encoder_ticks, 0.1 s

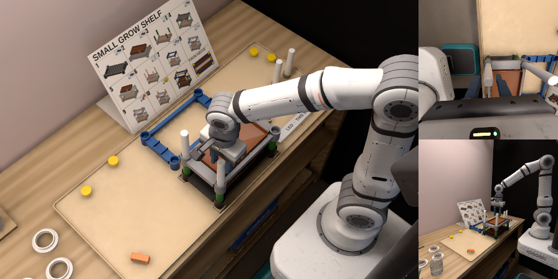R joints -26 0 127 0 52 111, 382 160 242, 0 0 -100, 100 9 0, 36. Torso joints 481. Base. Camera -27 625 1286, 39 -40 -83, -71 -70 0
1748,2053,3492,2049,2645,3313,36,481,0,0,2048

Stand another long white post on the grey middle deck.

1750,2032,3463,2049,2696,3311,36,481,0,0,2048
